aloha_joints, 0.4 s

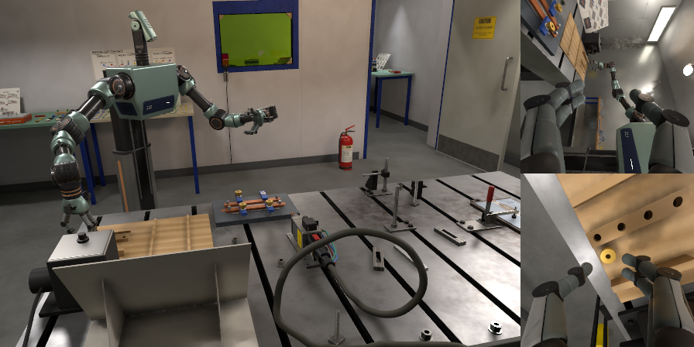R joints 8 64 52 65 -81 -53, 361 -723 71, 0 1 -100, 95 32 0, 41, tips 0 -30 145, 12 29 146, -12 29 147. L joints 30 19 74 107 -99 100, 546 143 295, -6 -100 -4, -7 -4 100, 64, tips 0 41 146, 12 -40 147, -12 -40 147. Torso joints 774. Base. Camera 1490 -1473 707, -45 83 -34, 88 47 -4
[0.522, 0.326, 1.288, 1.861, -1.731, 1.748, 0.51, 0.000, 0.041, 0.146, 0.012, -0.040, 0.147, -0.012, -0.040, 0.147, 0.140, 1.122, 0.904, 1.135, -1.420, -0.925, 0.33, 0.000, -0.030, 0.145, 0.012, 0.029, 0.146, -0.012, 0.029, 0.147, 0.774, 0.000, 0.000, 0.000]

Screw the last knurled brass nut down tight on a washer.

[0.523, 0.326, 1.288, 1.861, -1.731, 1.749, 0.51, 0.000, 0.041, 0.145, 0.012, -0.040, 0.147, -0.012, -0.040, 0.147, 0.133, 1.119, 0.907, 1.130, -1.408, -0.921, 0.33, 0.000, -0.030, 0.145, 0.012, 0.029, 0.146, -0.012, 0.029, 0.147, 0.774, 0.000, 0.000, 0.000]
